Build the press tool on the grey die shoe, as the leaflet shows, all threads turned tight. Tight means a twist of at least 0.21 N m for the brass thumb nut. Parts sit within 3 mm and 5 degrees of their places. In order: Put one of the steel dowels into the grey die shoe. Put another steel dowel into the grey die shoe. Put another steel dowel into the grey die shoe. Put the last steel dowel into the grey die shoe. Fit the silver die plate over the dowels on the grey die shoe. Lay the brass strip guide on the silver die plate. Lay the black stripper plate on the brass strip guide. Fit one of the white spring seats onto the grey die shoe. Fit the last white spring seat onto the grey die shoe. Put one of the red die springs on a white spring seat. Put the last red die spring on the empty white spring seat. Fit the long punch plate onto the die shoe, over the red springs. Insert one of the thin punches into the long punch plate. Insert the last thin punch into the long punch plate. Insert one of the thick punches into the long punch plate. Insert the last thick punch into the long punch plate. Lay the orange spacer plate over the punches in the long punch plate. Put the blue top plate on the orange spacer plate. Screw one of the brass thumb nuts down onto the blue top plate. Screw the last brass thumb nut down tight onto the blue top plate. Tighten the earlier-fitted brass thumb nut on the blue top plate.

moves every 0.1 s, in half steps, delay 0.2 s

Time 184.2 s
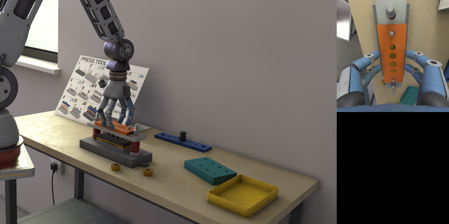C514 R464598580500600500562500579058t519462646i518537646m482537646r482463646e418461540

Ri500501500r500499500
R502498500500498500500t500501500i500498500m500498500r500502500
R513488509500486500500t500505500i500495500m500495500r500505500
R529480520500472500500
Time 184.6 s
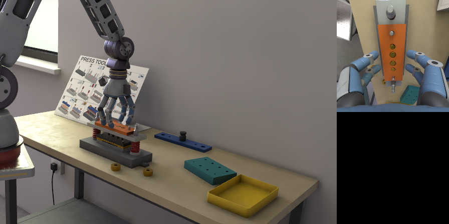C514 R464598580500600499561500579061t519461646i518538646m482538646r482462646e418461540

R556482538500456500500i500495500m500495500r500505500
R575492552500442500500t500504500i500495500m500495500r500505500
R585504562500434500500t500504500i500495500m500495500
R589510563500432500500t500504500r500503500
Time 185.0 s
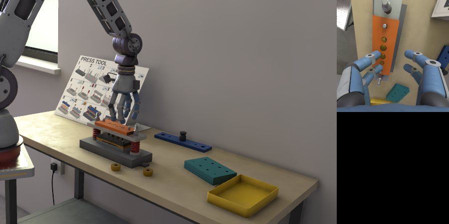C514 R474595587500600500535500594050t519467646i518533646m482533646r482468646e423464544

R589514563500432500500t500505499i500491498m500491498r500509498
R588516561500432498500t500500501i500499500m500499500r500501500
R587520562500432498500t500502500i500496499m500496499r500504499
R588522561500432498500t500499501i500504501m500504501r500497501
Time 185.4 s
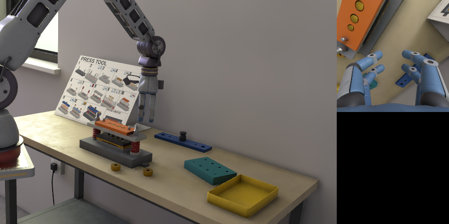C514 R495598602500600499480500598039t519471646i518526646m482526646r482474646e436474553

R586526560500432500500i500503501m500503501
R584530560500432500500r500497501
R578536557500436500500
R566538548500442498500
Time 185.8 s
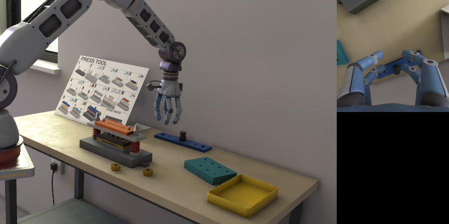C514 R511603613499600499440500580042t519471647i518529647m482529647r482472646e448489562

R543538529500460498500
R520534514500478498500
R507518504
R502506500502498498500
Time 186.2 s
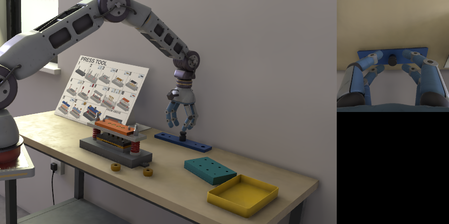C514 R521611620499600499419500558042t519471647i518529647m482529647r482471647e456502568

hold
R498500500500500500500
hold
hold
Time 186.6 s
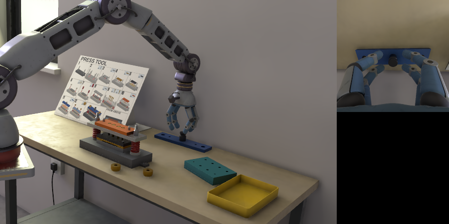C514 R521612620500600499418500557042t519471647i518529647m482529647r482471647e456502568

hold
R500510500t500504500i500496500m500496500r500504500
R498520498t500505500i500495500m500495500r500505500
R498528498t500505500i500495500m500495500r500505500
R498526498t500505500i500495500m500495500r500505500
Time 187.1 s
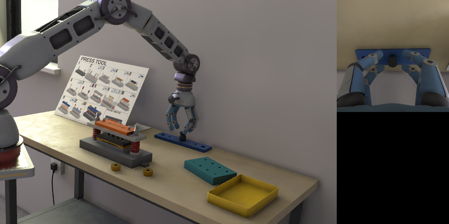C514 R521614619500600499418500558035t519474647i518526647m482526647r482474647e456503568

R500520500t500505500i500495500m500495500r500505500
R500510500t500505500i500495500m500495500r500505500
Rt500505500i500495500m500495500r500505500
R500502500t500505500i500495500m500495500r500505500
